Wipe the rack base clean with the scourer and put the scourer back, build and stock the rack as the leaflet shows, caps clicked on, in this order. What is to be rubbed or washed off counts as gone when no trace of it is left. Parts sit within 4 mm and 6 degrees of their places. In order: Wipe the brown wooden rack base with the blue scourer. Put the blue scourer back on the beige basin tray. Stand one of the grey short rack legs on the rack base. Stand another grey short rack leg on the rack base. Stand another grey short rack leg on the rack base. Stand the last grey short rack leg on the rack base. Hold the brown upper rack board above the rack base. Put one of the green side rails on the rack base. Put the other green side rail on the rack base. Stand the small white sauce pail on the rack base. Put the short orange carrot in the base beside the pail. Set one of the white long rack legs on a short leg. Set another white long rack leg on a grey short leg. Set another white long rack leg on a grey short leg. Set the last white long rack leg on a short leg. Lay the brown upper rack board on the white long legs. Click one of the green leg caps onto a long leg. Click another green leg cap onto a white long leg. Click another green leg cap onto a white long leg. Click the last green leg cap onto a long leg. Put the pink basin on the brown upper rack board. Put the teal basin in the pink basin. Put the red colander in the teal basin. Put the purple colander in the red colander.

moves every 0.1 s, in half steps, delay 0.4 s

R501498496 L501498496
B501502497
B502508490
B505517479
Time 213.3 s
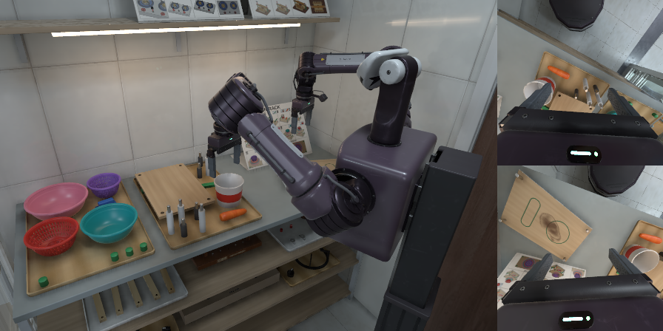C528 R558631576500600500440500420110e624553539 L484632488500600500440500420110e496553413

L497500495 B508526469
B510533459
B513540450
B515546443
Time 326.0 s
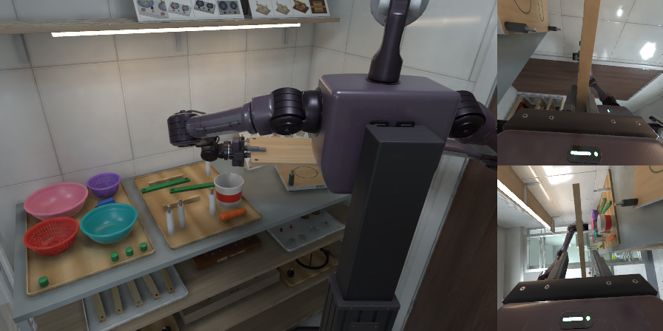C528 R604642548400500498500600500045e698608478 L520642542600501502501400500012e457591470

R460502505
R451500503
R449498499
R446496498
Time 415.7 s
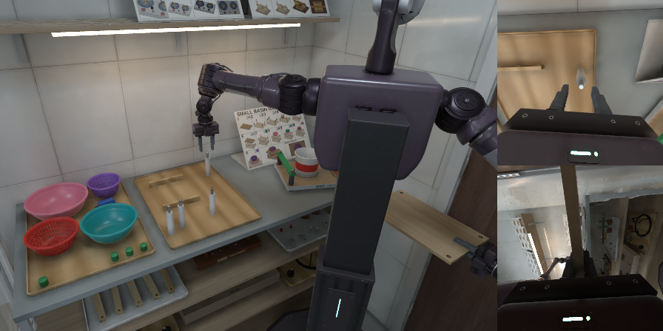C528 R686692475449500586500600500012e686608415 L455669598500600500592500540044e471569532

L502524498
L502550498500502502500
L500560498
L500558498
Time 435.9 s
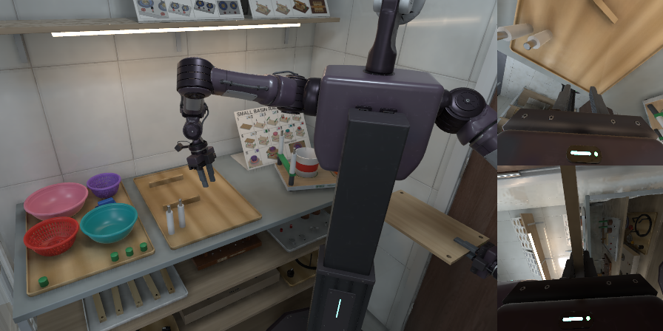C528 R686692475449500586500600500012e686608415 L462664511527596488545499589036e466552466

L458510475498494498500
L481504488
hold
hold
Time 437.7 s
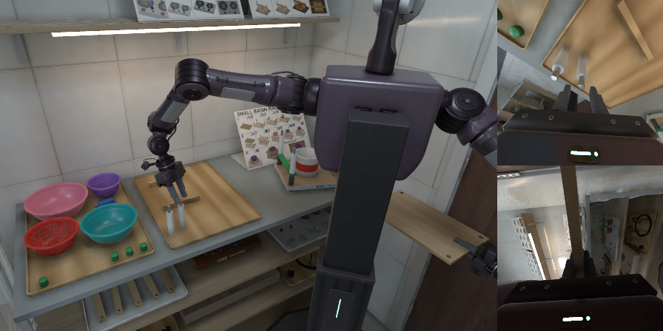C528 R686692475449500586500600500012e686608415 L443675499532594487537500593036e463557474

L502516498
L502506500
hold
hold
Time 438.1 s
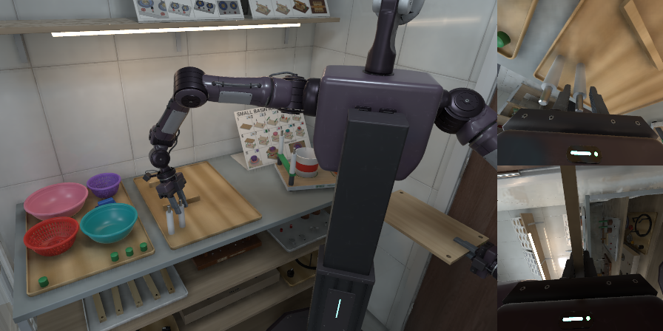C528 R686692475449500586500600500012e686608415 L443685500533594487537500593036e461562479

hold
L502470500
L509444502e509470467
L534446513
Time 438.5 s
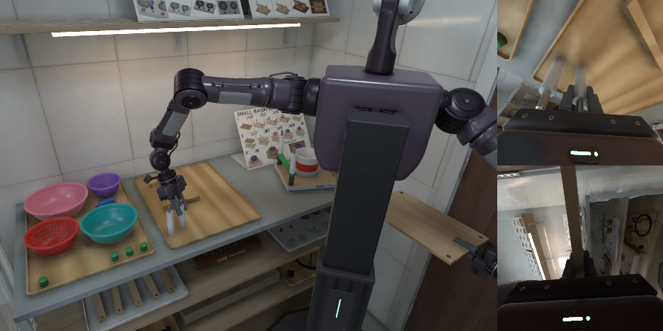C528 R686692475449500586500600500012e686608415 L443686500532594488537500593023e461563479

L561462525500502500500
L581474535500504500500
L593480541
L598484544500504498500e504504483
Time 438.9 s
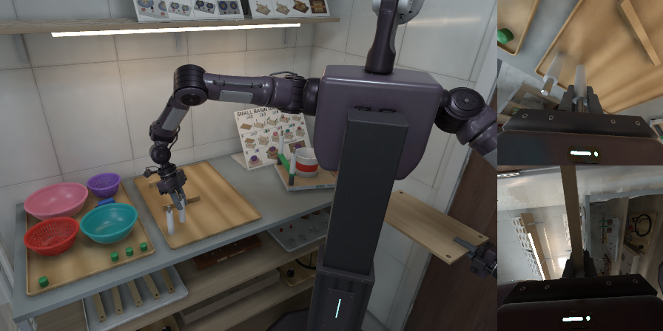C528 R686692475449500586500600500012e686608415 L446677501532594488537500593023e463558473

L599484542500504498500
L599484542500504500500
L597484542500504500500
L597484542500504498500e491520516
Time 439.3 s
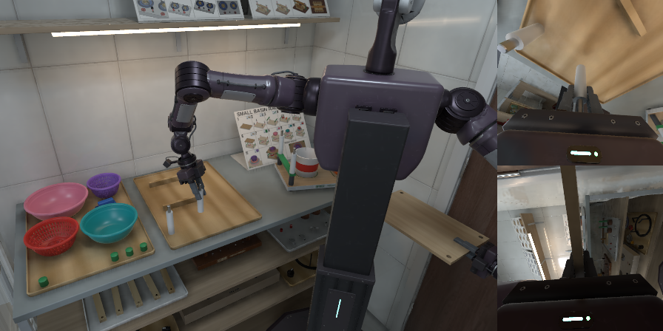C528 R686692475449500586500600500012e686608415 L465673510531594487540500592023e465556469

L597482542500504498500
L598482544
L597484542500504500500
L597484542
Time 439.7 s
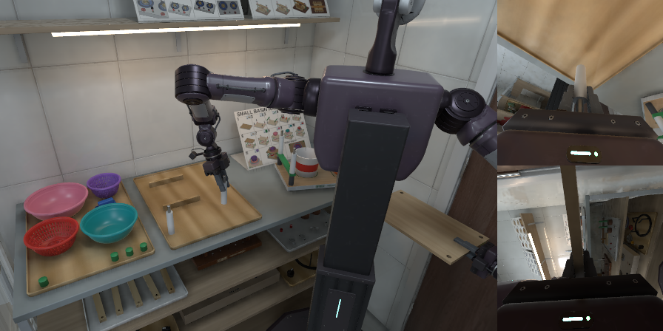C528 R686692475449500586500600500012e686608415 L487669519531594485542500591023e464559470

L597484542500504498500
L597484542500504498500
L597484542500504500500
L597482542502504500500
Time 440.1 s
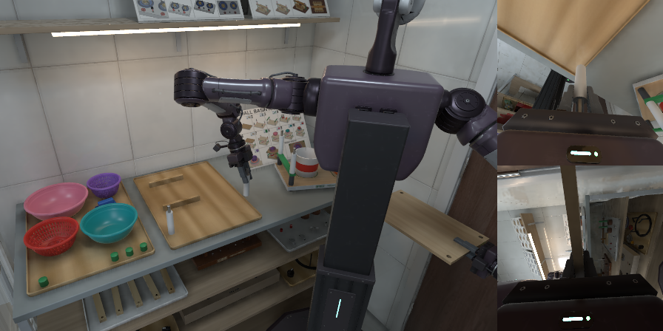C528 R686692475449500586500600500012e686608415 L509666529530594485545500589023e461563482

L597482542502504498500
L597484540500504498500
L595484541500504500500
L595484542e552510614
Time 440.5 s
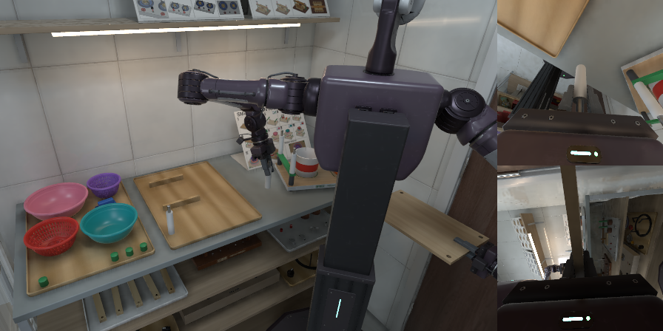C528 R686692475449500586500600500012e686608415 L531662539530594484548500588023e460569503

L597484542502504500500e563504609
L597486540e569504598
L596490538500504498500e575504588
L597490540500504498500
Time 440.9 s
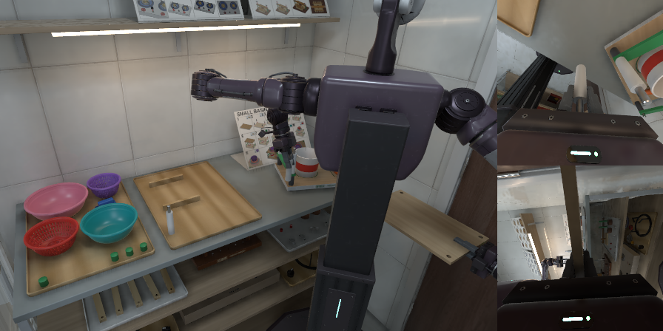C528 R686692475449500586500600500012e686608415 L552659548529594482550500587023e469573528

L595490541500504500500
L595492541502504500500
L597492540
L597492540502502498500
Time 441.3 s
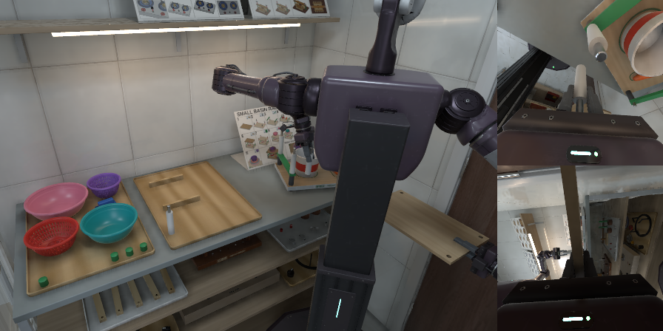C528 R686692475449500586500600500012e686608415 L574657558529594481553501585023e486573549

L595492541502504500500
L593492541500504500500
L595490542500504498500e605490522
L595492541502504498500
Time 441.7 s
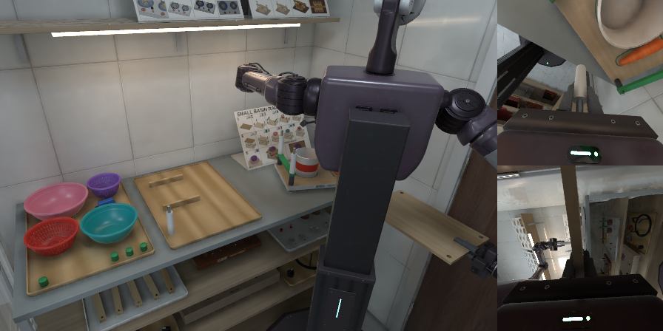C528 R687692475449500586500600500012e686608415 L596655568529594481555500583023e506574561

L593492541502504500500
L586494536
L575496533502502500500
L546514521
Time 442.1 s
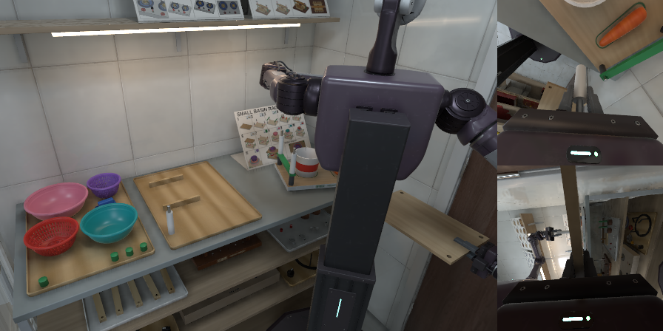C528 R687692475449500586500600500012e686608415 L618654577528594480558500582023e530573567

L518528508
L502522502
L496506499
hold
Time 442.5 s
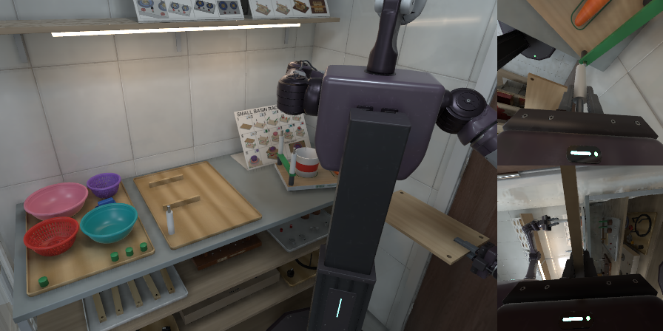C528 R687693475449500586500600500012e686608415 L635655585527594479560501580023e550572565

hold
hold
hold
L493498497
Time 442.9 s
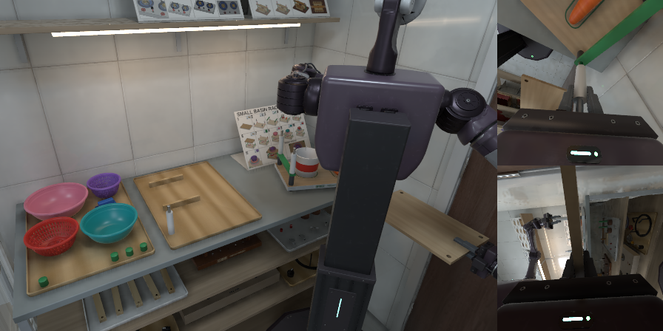C528 R686692475449500586500600500012e686608415 L635658585528594480559500580023e552574565

hold
L493496497
hold
hold
